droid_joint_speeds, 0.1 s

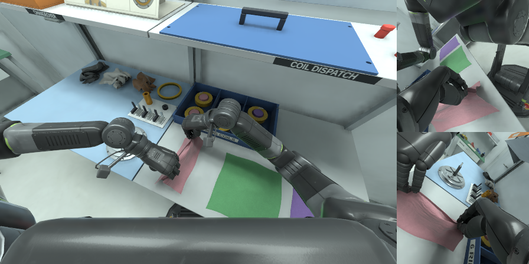R joints 40 21 -50 116 49 -77 -1, 381 33 90, 4 9 -100, 39 92 10, 0, tips 16 39 124, 22 50 126, 4 47 125, -12 47 122, -27 49 109. L joints 82 60 -103 135 103 -47 -52, 218 108 90, -3 -9 -100, 39 91 -10, 0, tips 15 -44 122, 21 -57 125, 4 -52 125, -12 -50 122, -28 -51 109. Torso joints 297. Base. Head 0 54. Camera 82 1 576, 55 0 -83, 0 -100 0

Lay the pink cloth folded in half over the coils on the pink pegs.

[0.10, 0.00, 0.08, 0.11, 0.08, -0.10, 0.08, 1.00, 0.000, 0.000, 0.000, 0.000, 0.000, 0.000, 0.000, 0.000, 0.000, 0.000, 0.000, 0.000, 0.000, 0.000, 0.000, 0.13, 0.09, 0.10, 0.07, 0.25, -0.05, -0.06, 1.00, 0.000, 0.000, 0.000, 0.000, 0.000, 0.000, 0.000, 0.000, 0.000, 0.000, 0.000, 0.000, 0.000, 0.000, 0.000, -0.001, 0.000, 0.000, 0.00, 0.00, 0.00]
